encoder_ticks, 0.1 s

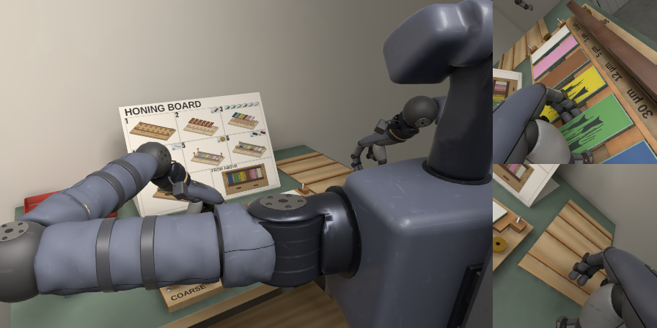R joints 113 54 -104 126 73 -65 60, 483 -149 79, 0 0 -100, 95 32 0, 50, tips 14 14 124, 23 79 125, 6 79 125, -10 40 66, -21 39 60. L joints 79 91 -78 123 116 -63 -46, 376 302 19, 0 -1 -100, -32 95 -1, 45, tips 15 -16 124, 23 -77 125, 6 -77 125, -10 -40 64, -21 -39 58. Torso joints 576. Base. Camera -305 355 496, 89 -19 -41, -20 -98 1
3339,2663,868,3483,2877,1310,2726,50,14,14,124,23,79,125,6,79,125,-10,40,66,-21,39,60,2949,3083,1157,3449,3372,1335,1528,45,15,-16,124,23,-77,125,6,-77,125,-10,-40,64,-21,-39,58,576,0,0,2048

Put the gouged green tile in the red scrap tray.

3339,2664,868,3484,2877,1310,2726,50,15,14,124,23,80,126,6,80,125,-10,40,66,-21,39,60,2962,3082,1175,3449,3380,1311,1543,30,16,-36,120,22,-67,124,6,-66,123,-10,-40,61,-20,-40,56,576,0,0,2048
